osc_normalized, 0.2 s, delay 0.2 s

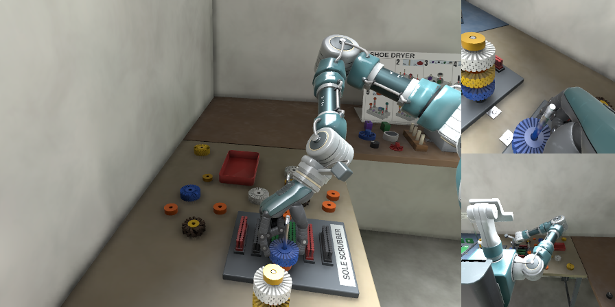R 464 71 75, -8 34 -94, 97 23 0, 37, tips 15 8 124, 15 73 125, 6 45 63, -10 43 56, -22 42 51. Base. Camera 501 574 538, 12 -88 -45, -99 -14 1

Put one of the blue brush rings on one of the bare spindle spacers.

[0.000, 0.000, -0.015, 0.000, 0.000, 0.000, 0.54, 0.000, 0.000, 0.000, 0.000, 0.000, 0.000, 0.000, 0.000, 0.000, 0.000, 0.000, 0.000, 0.000, 0.000, 0.000, 0.000, 0.000, 0.000]
